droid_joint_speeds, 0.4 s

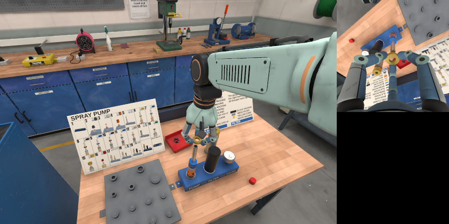R joints -18 4 96 -3 70 -33, 411 124 276, 0 0 -100, 62 78 0, 26, tips 0 -22 146, 18 10 146, -18 10 146. Torso joints 200. Base. Camera 62 213 669, 78 2 -62, 3 -100 0

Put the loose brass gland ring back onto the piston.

[0.01, 0.05, 0.14, 0.00, -0.19, 0.00, 0.92, 0.000, 0.000, 0.000, 0.000, 0.000, 0.000, 0.000, 0.000, 0.000, 0.000, 0.000, 0.000, 0.000]
